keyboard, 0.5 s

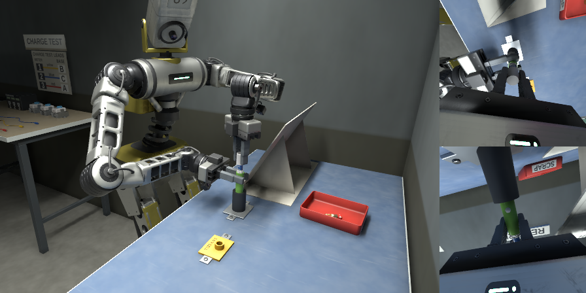R 73 376 792, 87 8 -49, 49 0 87, 23. L 66 315 795, 0 100 0, 53 0 -85, 23. Base. Camera 489, 1 33 94, 100 -2 0

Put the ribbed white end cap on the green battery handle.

R> x23 L> a1 f11 x23
